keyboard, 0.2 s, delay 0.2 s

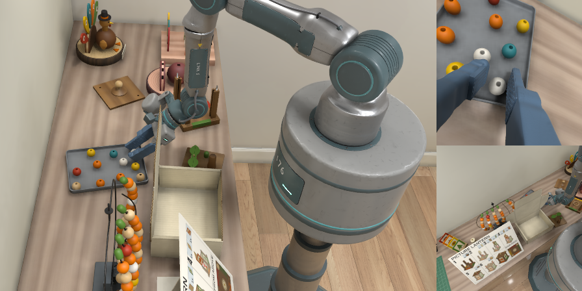R -141 1190 1177, -72 68 -15, -24 -5 97, 29. Base. Camera 1218, 7 70 71, 99 -10 0

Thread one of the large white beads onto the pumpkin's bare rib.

> f1 w1 x29
